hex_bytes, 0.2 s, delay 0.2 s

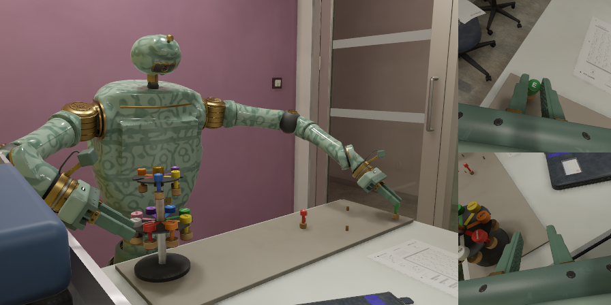R -195 267 685, 77 60 23, 28 1 -96, 36. L 534 380 1198, 62 59 -51, -63 0 -77, 19. Base. Camera 458, 0 18 98, 100 1 0

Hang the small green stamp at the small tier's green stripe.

800800800800800800AB37D2A0D6BE747802888DB6800800800
